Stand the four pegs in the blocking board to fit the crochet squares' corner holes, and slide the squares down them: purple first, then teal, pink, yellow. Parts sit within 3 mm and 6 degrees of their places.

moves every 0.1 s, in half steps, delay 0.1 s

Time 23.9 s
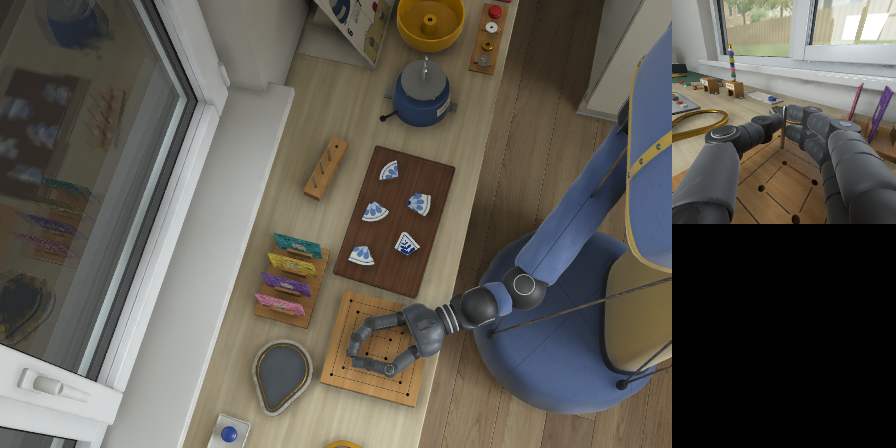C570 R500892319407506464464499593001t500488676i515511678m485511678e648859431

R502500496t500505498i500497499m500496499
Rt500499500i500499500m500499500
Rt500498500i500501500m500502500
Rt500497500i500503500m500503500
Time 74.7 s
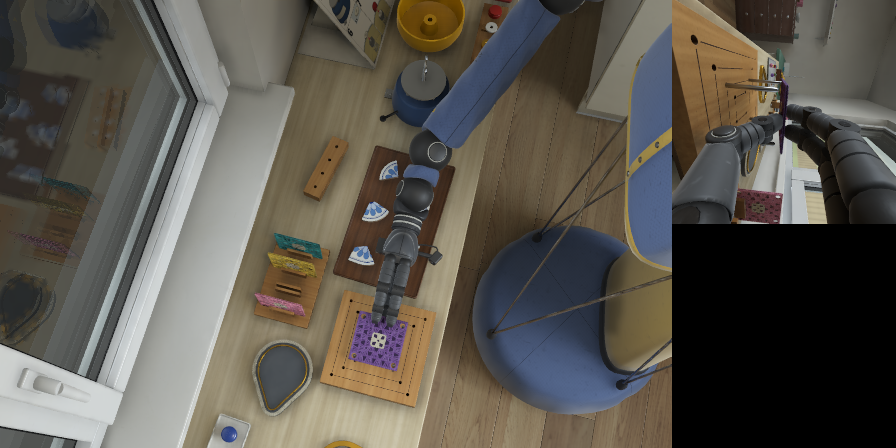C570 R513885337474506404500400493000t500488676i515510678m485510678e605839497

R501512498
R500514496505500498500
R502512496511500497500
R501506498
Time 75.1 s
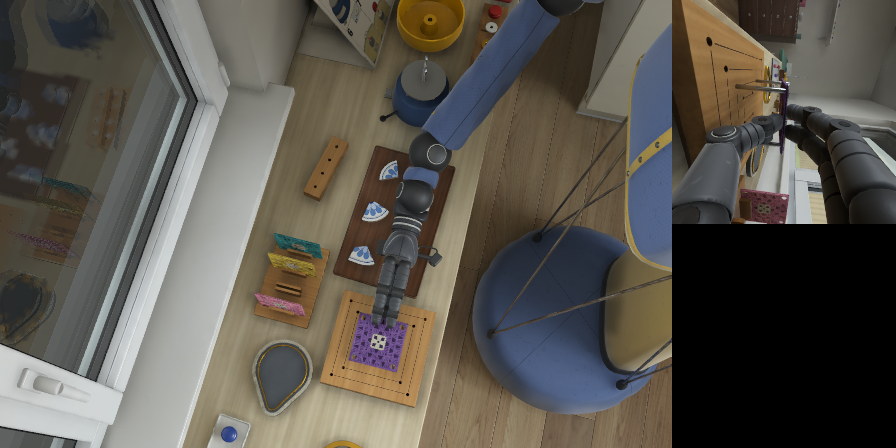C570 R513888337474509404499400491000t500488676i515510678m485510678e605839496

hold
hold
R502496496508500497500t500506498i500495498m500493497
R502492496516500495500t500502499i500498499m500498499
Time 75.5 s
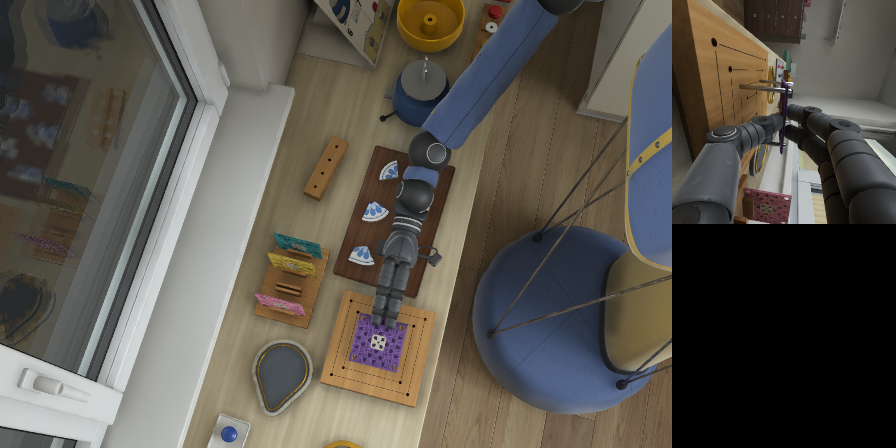C570 R513888337474512404498401488000t500488676i515510678m485510678e604839497

R502488496524500492500t500499500i500501500m500501500
R503488495528500490500t500498500i500502500m500502500
R503498495527500491500t500497500i500503500m500503500
R501510494523500494500t500496500i500504500m500504500
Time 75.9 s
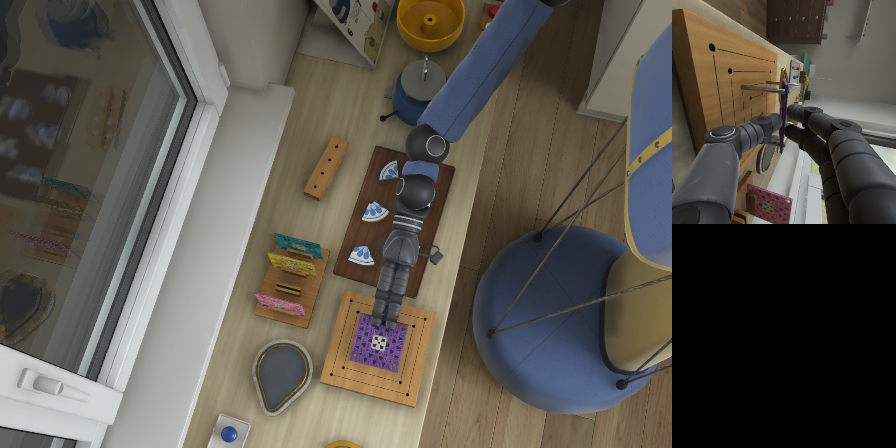C570 R513888337475533409492406468004t500486676i515513678m485512678e599835500

R499514493522500493500m500504500
R499516493522500493500
R498516495523500494500
R503516495523498494500
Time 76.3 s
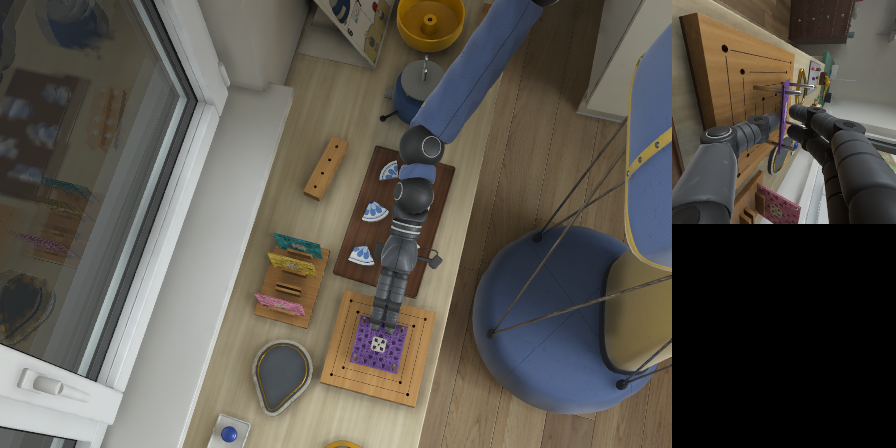C570 R513892336477548415487412454011t500483676i515516678m485516678e593834498

R502514496523498494500
R500512500521500495500e464486495
R503508506
R506504514505500498500
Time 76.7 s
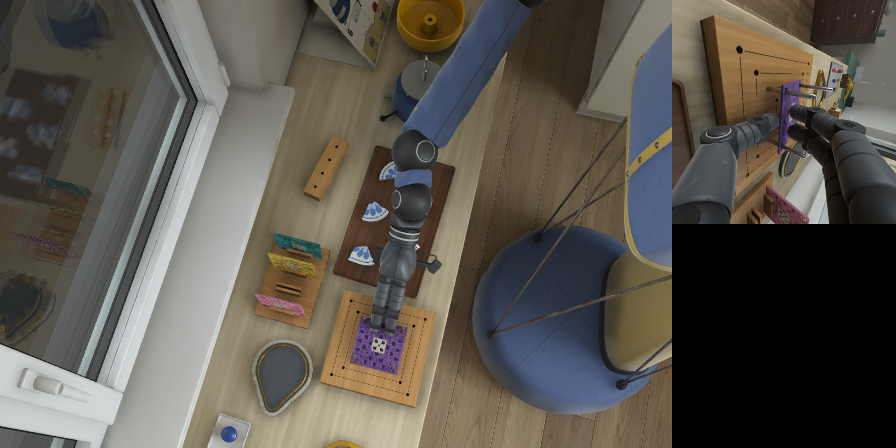C570 R513895337479559422485420443011t500483676i515516678m485516678e587831497

R509498518
R508488520
R508462515505500498500m500501500
R503436511512498499500i500501500
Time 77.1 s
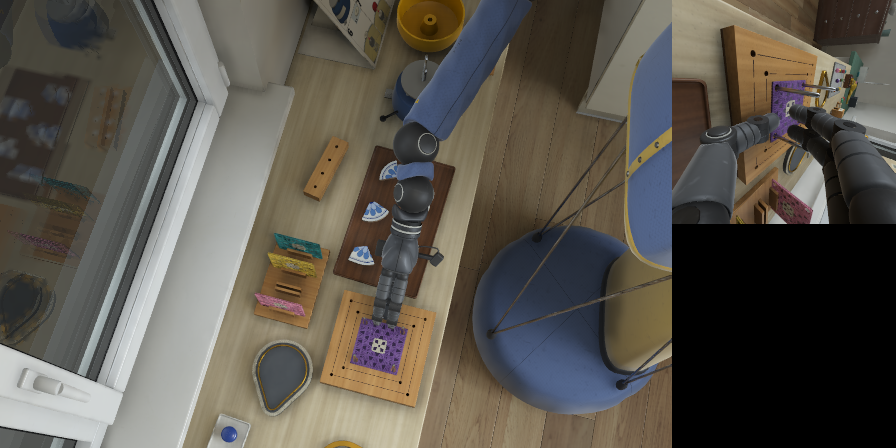C570 R514892341479561424484421441011t500483676i515516678m485516678e587829501

R500434504514486507500t500499500
R498446504513472518500
R494458503515460528500
R490464506517452533500
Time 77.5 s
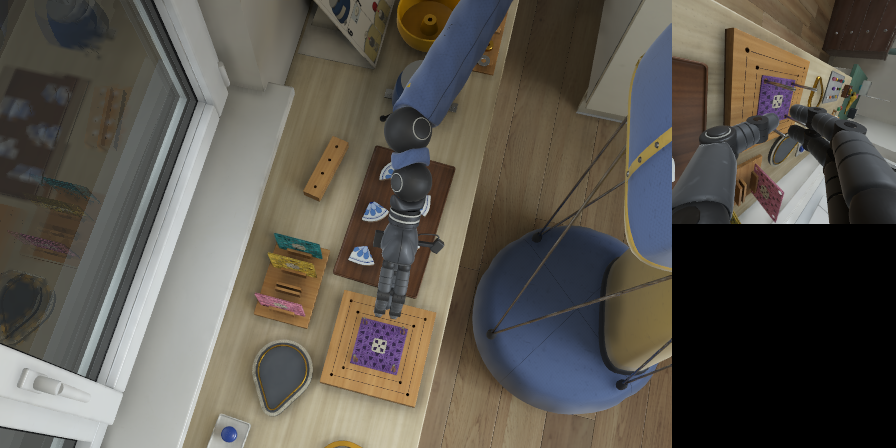C570 R514880343484567427505427432012t500482676i515517678m485517679e576821503

R484470510516450535500e424438508
R480472512514448534500
R477472515514448534500
R474472516514448534500
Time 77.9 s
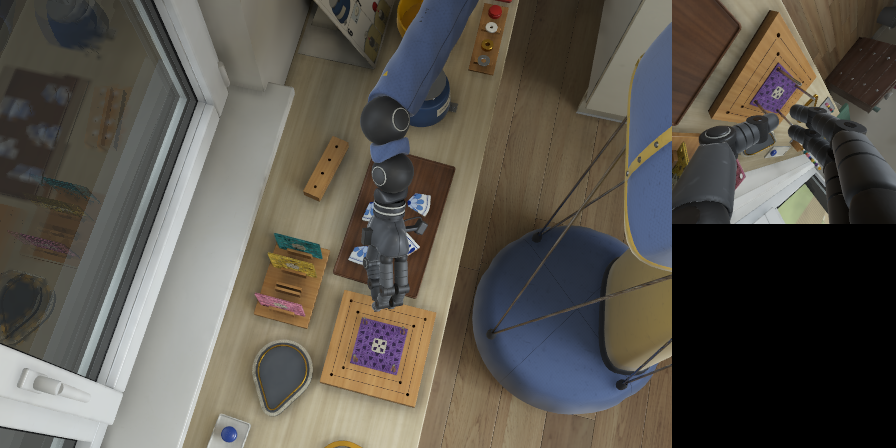C570 R509874346493571430549442435012t500482676i515517678m485517679e561809505

R469474520515448532500
R466474523517448533500
R463476524517448533500
R463478524516448531500
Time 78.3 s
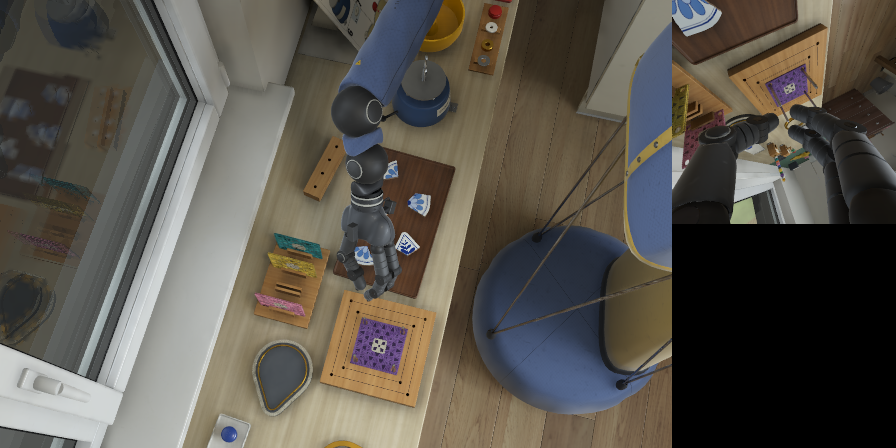C570 R502869351500578437583465457013t500482676i515517678m485517679e547795503

R460478525516448531500
R458480525516446531500
R456482529517446529500e440422480
R459484528516446526500
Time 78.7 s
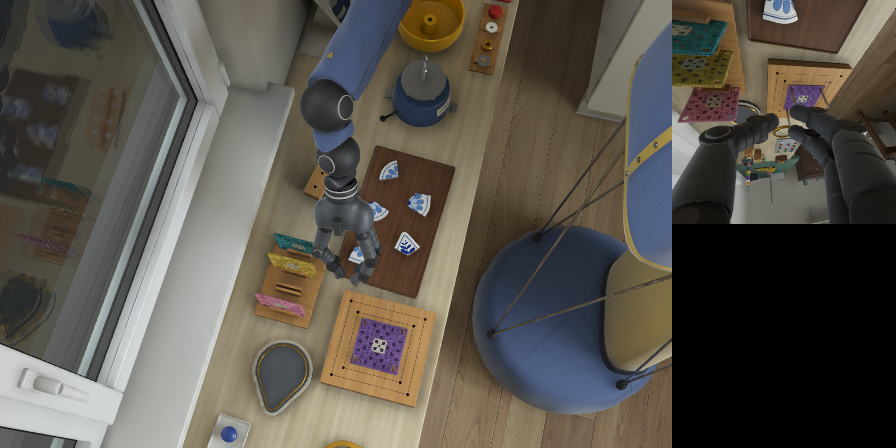C570 R494866357504584445598486487013t500482676i515517678m485517679e538783501

R457486527518446527500
R456488529518446525500
R457490527518444525500
R459492528519444523500
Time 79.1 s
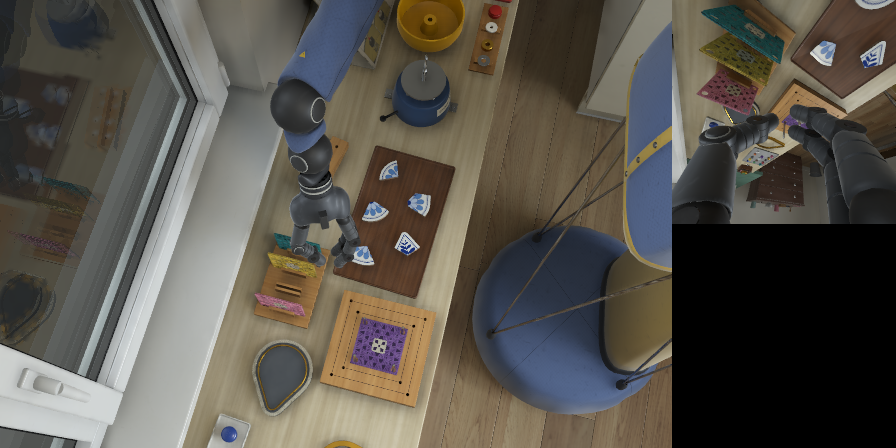C570 R484864364507591458596505528013t500482676i515517678m485517679e527768495

R459496526520444522500
R460498525521444520500
R465502520522444518500
R469504520523444516500
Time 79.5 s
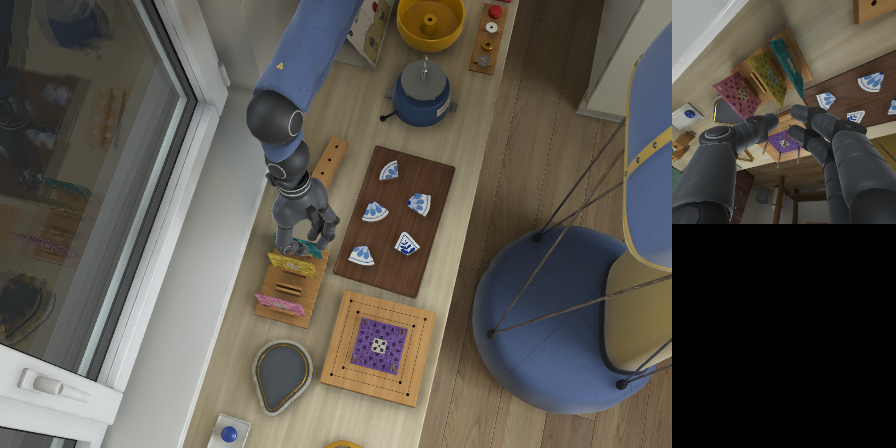C570 R475864370507597475574512566013t500482676i515517678m485517679e518754486

R473508518523444516500
R477512513524444515500
R483518507523452512500e473462430
R488520505519464507500e482478443
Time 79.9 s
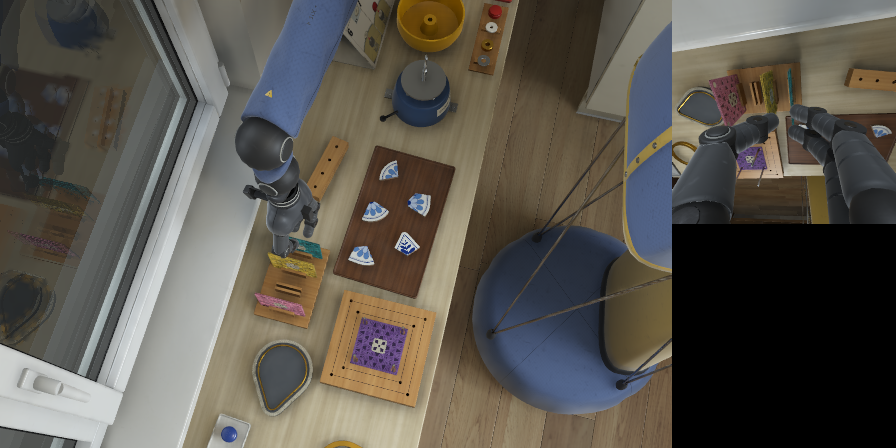C570 R468867375502600495535504593013t500482676i515517678m485517679e510741470

R496518503512482504500e492498467
R500514500e498508486
Re500506496
R503500499500500500500
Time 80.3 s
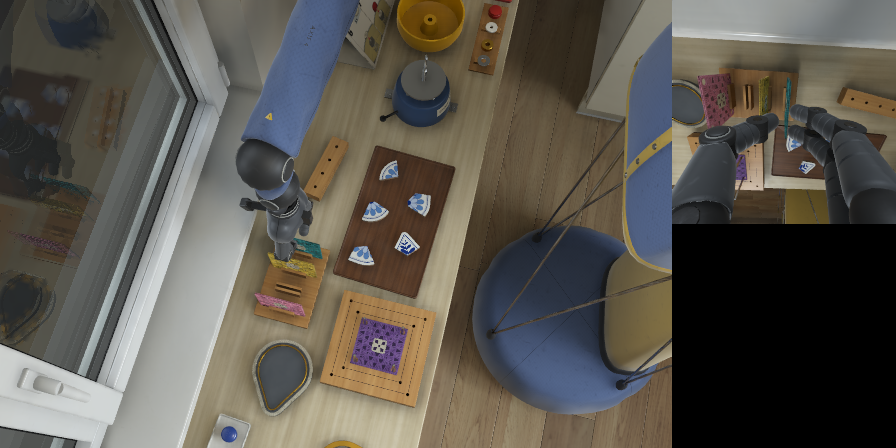C570 R467871376501600500528500596013t500482676i515517678m485517679e509741466

hold
R502498496
hold
hold
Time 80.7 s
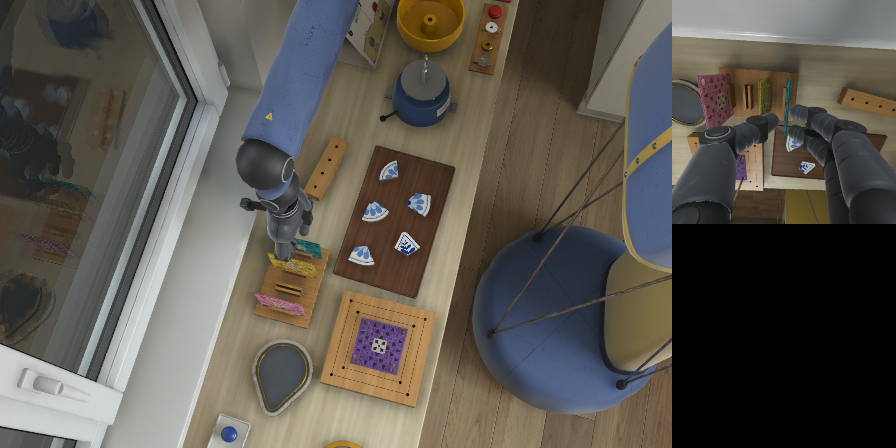C570 R467871376501600500527500596013t500482676i515517678m485517679e509741465

hold
R504512502
R504526505501500503500
R505530503
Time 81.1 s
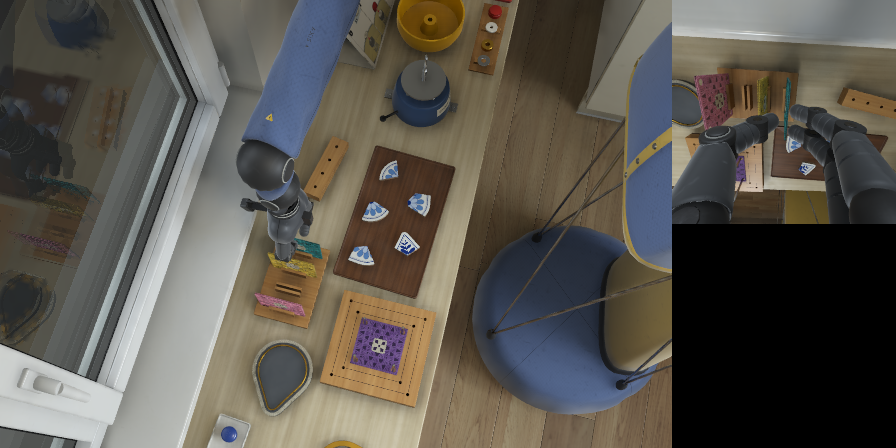C570 R467873376501600500528500596013t500482676i515517678m485517679e509742465

R503526499
R503522499
R501518498
R501510498
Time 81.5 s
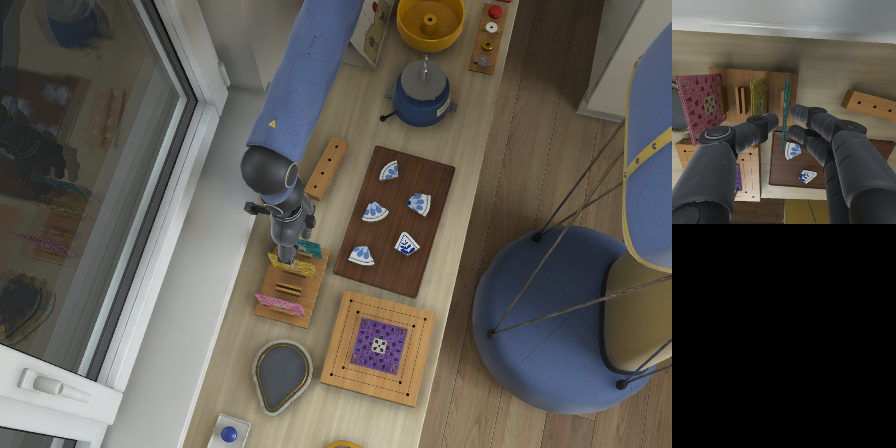C570 R468879377500600500527500596013t500482676i515517678m485517679e509746465

hold
hold
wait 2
Rt500505500i500495500m500494499
hold
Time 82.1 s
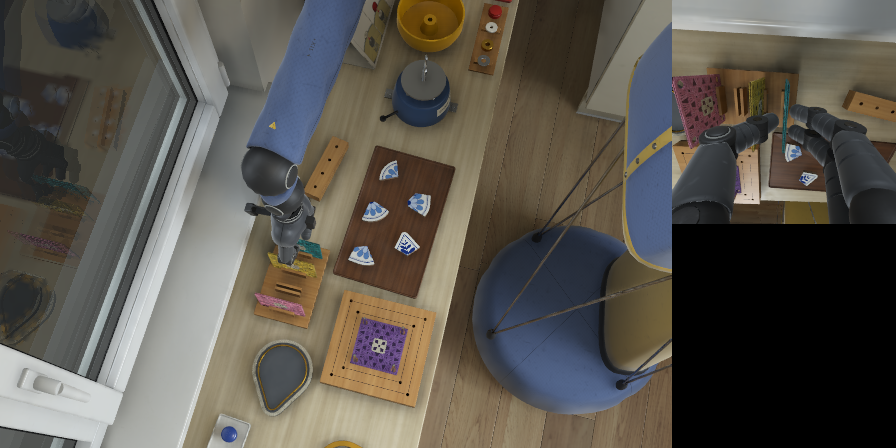C570 R468880377500600500527500596011t500483676i515516678m485516678e510747465

Ri500495500m500494500
Rt500505500i500495500m500495500
Rt500505500i500495500m500495500
Rt500501500i500498500m500499500
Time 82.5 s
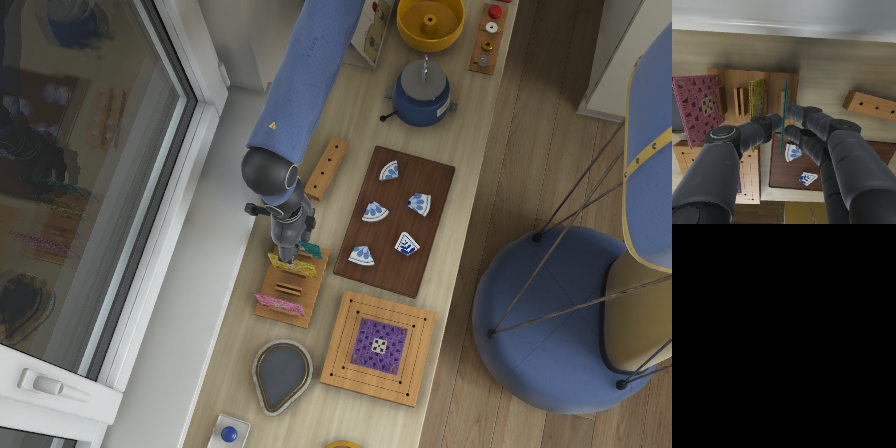C570 R468880377500600500527500596002t500487677i515511678m485511679e510747465

Rt500503498i500497498m500497498
Rt500507496i500495497m500494497
Rt500510495i500493496m500492496
Ri500494497
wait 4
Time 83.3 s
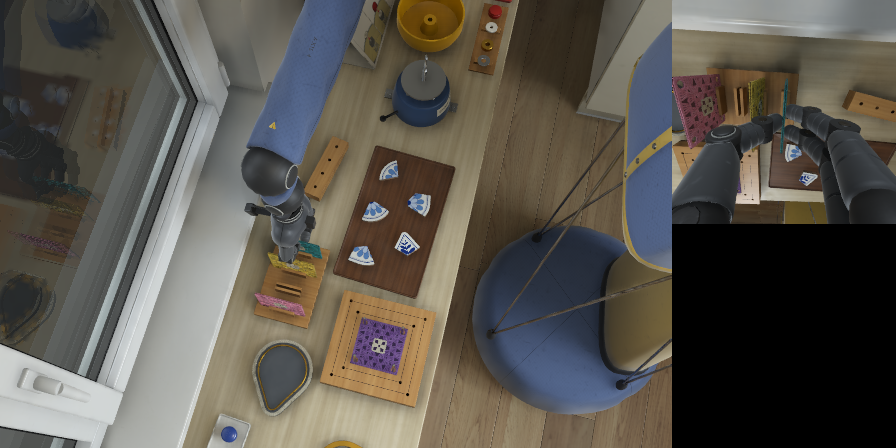C570 R468880377500600500527500596000t500488676i515510677m485510678e510747465

R501492498
R503484499
R503466499
R501442498
R514422494
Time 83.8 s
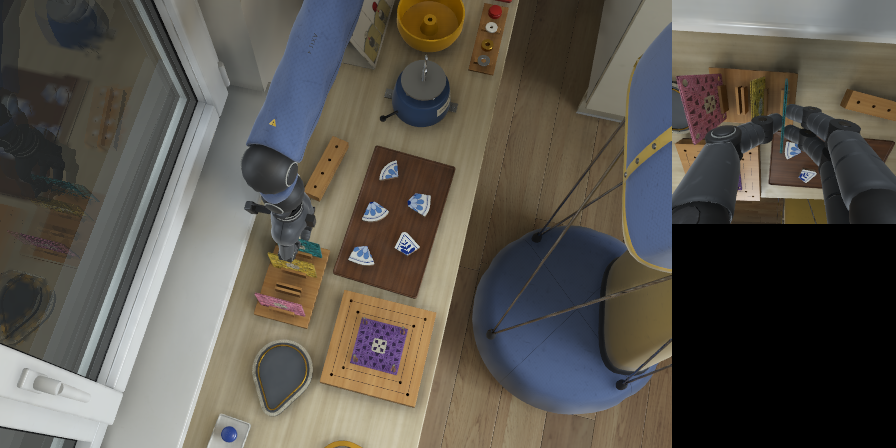C570 R468876377499600500528500596000t500488676i515510677m485510678e509745466

R539412486
R557414482500502500500e497452514
R570424478499502497500e495432506
R563444478491512491500e500452518
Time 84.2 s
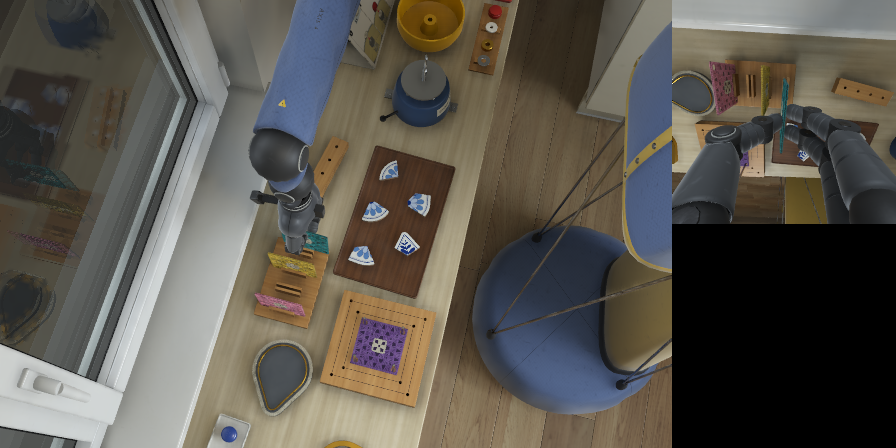C570 R476857374499600499528501596000t500488676i515510677m485510678e508730470

R541470485478530482500e517508558
R522490491468544475500e532552586
R516496490465548471500
R520496483468548470500
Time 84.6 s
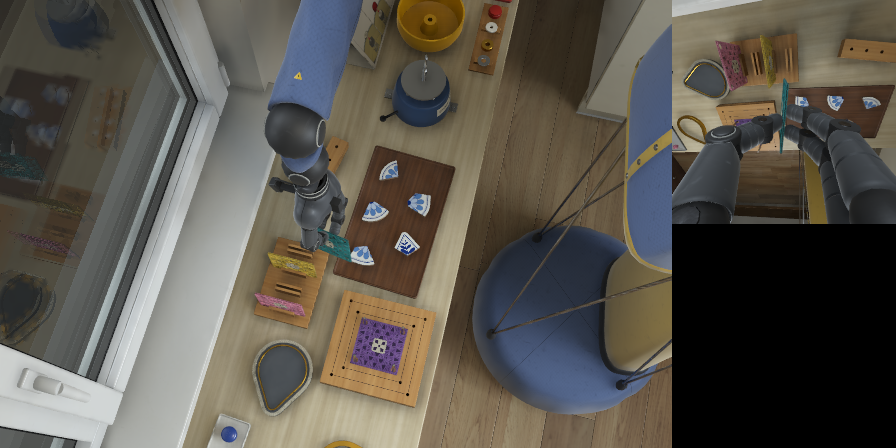C570 R485851371510598482551511585000t500488676i515510677m485510678e514736485

R523498478469550468500
R525500473472548467500
R525502473473548466500
R526504471474548464500
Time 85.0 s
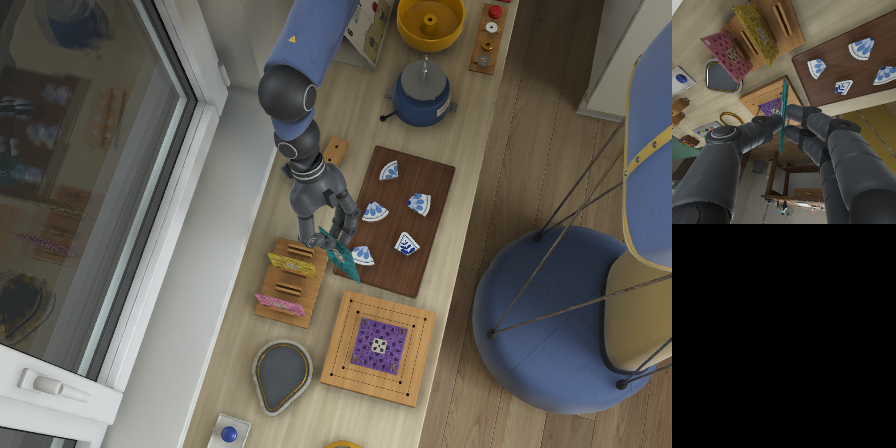C570 R490851366520588456580511559000t500488676i515510677m485510678e523752498

R528508472476546463500
R530510468477546461500
R531512466477546461500
R531514466478544459500
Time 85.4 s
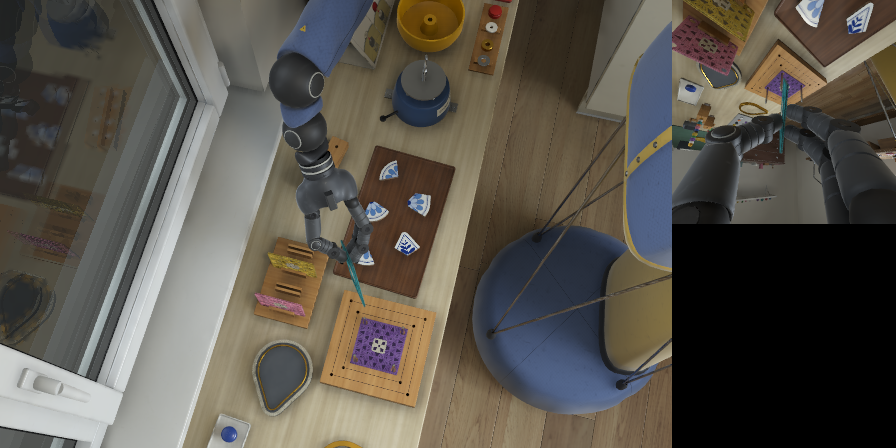C570 R495852360524574437595495531000t500488676i515510677m485510678e531767504

R532514465479542458500
R529516465479542458500
R529518465481542459500
R529522465482542457500
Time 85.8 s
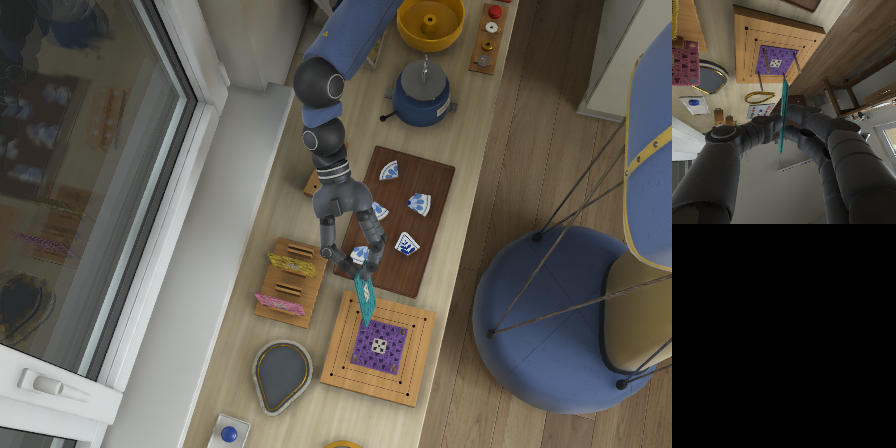C570 R501854353521556420595468502000t500488676i515510677m485510678e545787509

R529524465481542454500
R528524467481540454500e585586501
R527526469481540454500e587582498
R525528470481540454500
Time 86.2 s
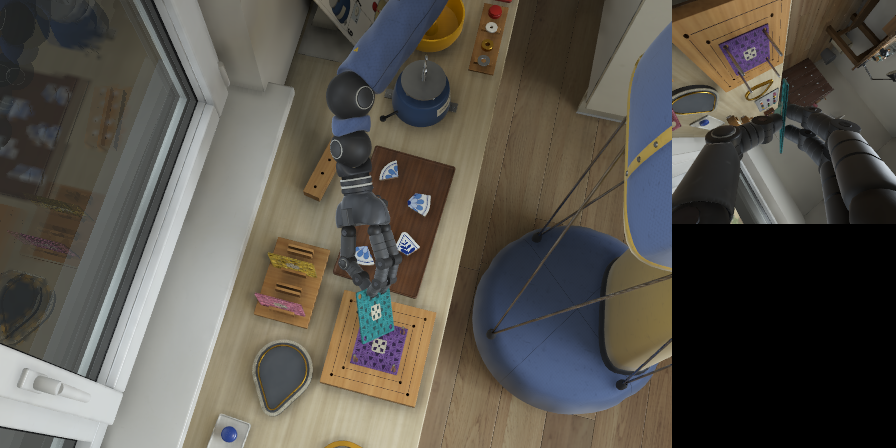C570 R507860345510538408572433480000t500488676i515510677m485510678e567810510

R524530472481538454500
R522532475480538451500
R519536476480538451500
R517538480481538454500
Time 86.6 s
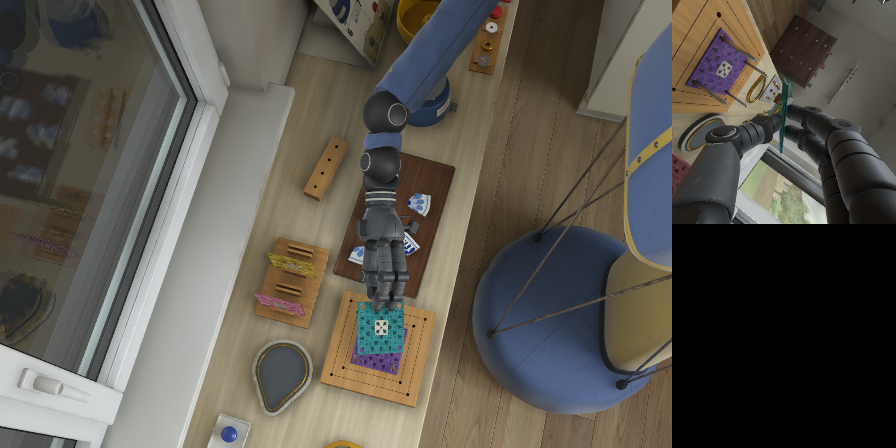C570 R511865340496525403541412475000t500488676i515510677m485510678e582823507

R513540484481538454500
R509540491483532460500
R507536495487522473500
R503528495494512486500
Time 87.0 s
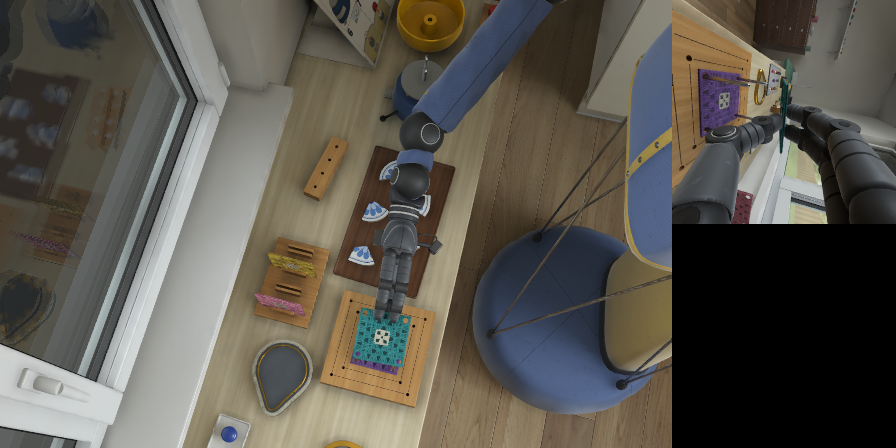C570 R513874337478517404503402482000t500488676i515510677m485510678e603836501

R501520494498506495500
R500512496
hold
hold
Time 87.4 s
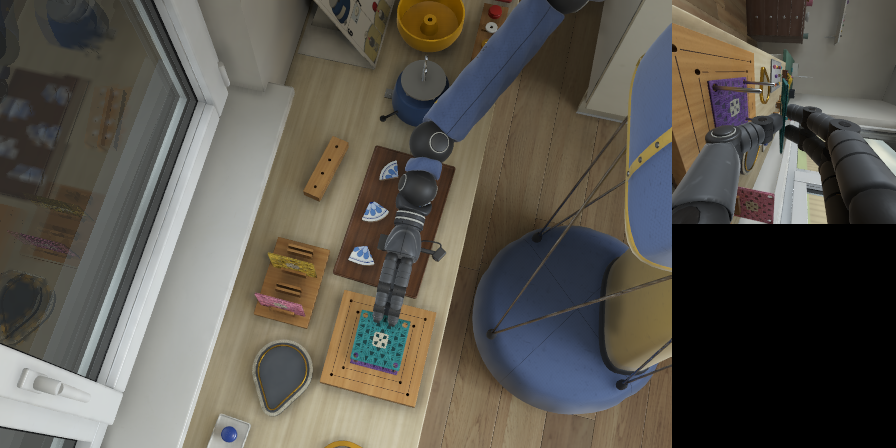C570 R513879337474515405496401485000t500488676i515510677m485510678e608839498

hold
R503498499
hold
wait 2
R500504500498500504500
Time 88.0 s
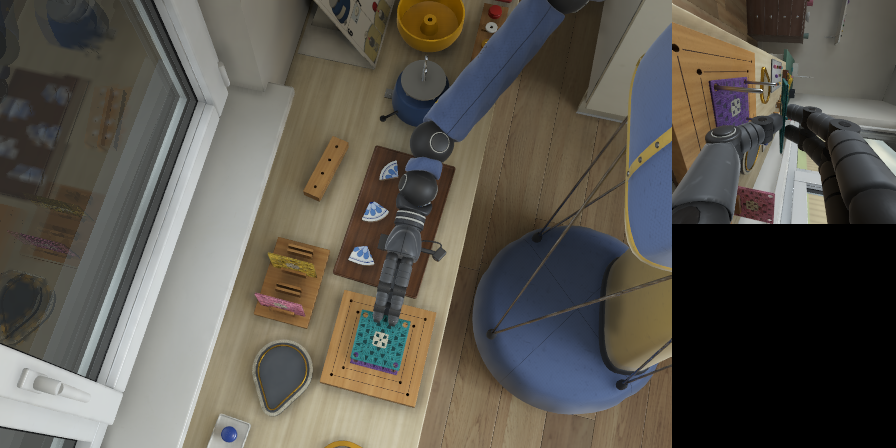C570 R514879337473516405496401485000t500488676i515510677m485510678e608839498

R499510502499500506500
R499514502
R500512500
R500512500
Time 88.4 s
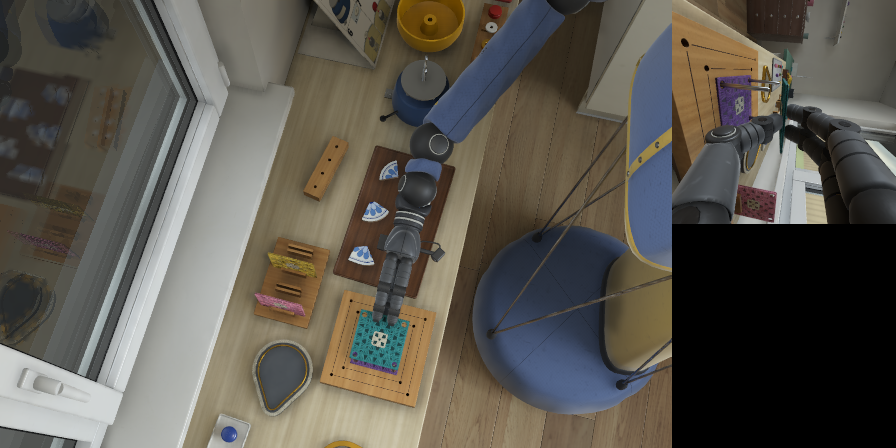C570 R513882338473514405499401486000t500488676i515510677m485510678e608840497

R502510501
R503510499
R502512496
R500514496
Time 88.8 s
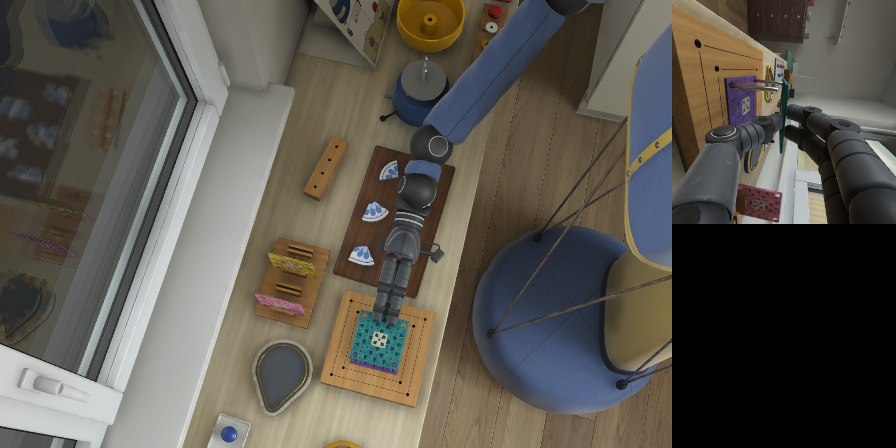C570 R513884338473514405498401486000t500488676i515510677m485510678e608840497

R500514496
R501514498
R503514499
hold
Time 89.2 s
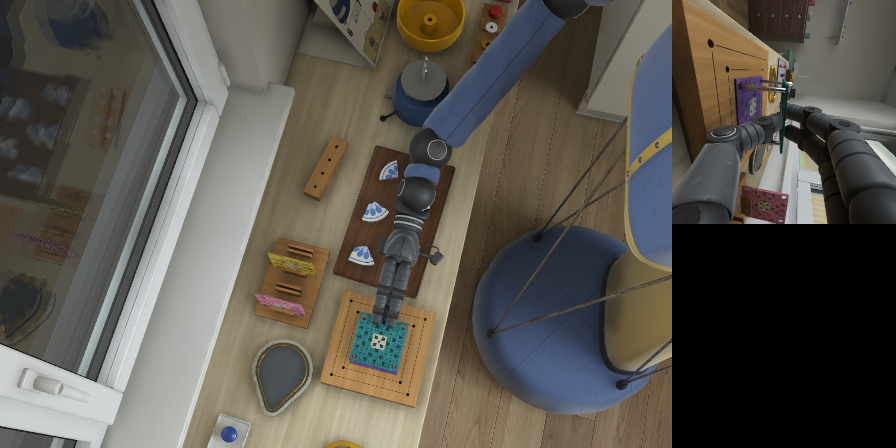C570 R513887338473514405498401486000t500488676i515510677m485510678e608841496

hold
hold
R500496496505498498500t500504499i500496499m500496499
R500492496513500496500t500499500i500499500m500499500
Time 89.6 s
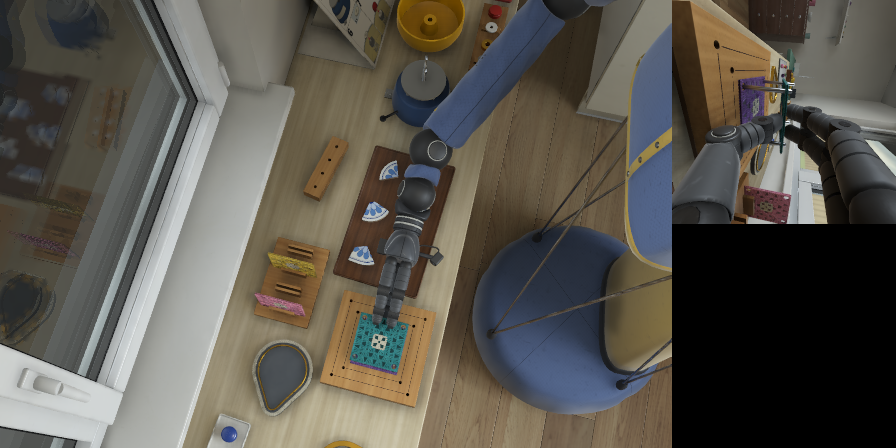C570 R513888338474516405498401484000t500488676i515510678m485510678e608840496

R500488496520500492500t500498500i500502500m500502500
R503490495523500490500t500497500i500503500m500503500
R503500495525500490500t500497500i500504500m500504500
R503512495524500492500t500497500
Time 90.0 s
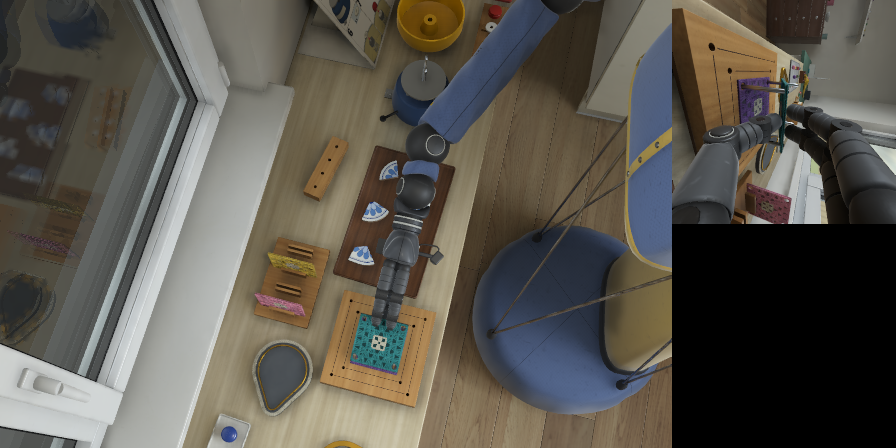C570 R513887337475530408492405471005t500485676i515513678m485512678e605839497

R498514495523500494500m500503500e463486501
R498516495523500494500i500501500
R501516494523500494500
R501514494523500494500
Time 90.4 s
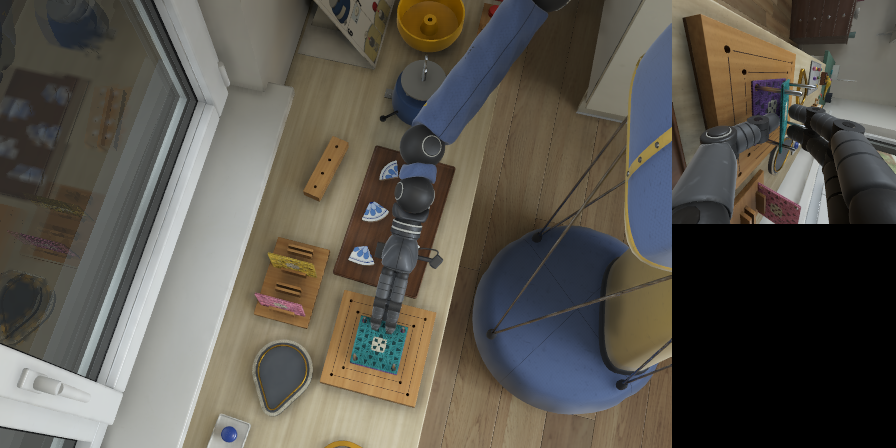C570 R513892337476549416487413453010t500483676i515515678m485515678e597836497

R502510501518500496500
R504506509511498497500
R508504515
R508498515503500499500
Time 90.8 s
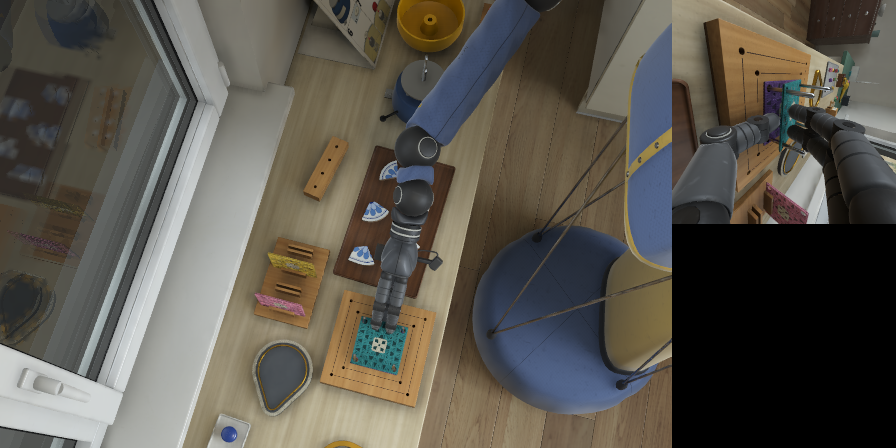C570 R513894338478556420486417446010t500483676i515515678m485515678e593835496

R507478517505500498500i500501500m500501500
R508454515509498500500
R503442511512492504500t500499500
R499440506513484509500i500501500m500501500
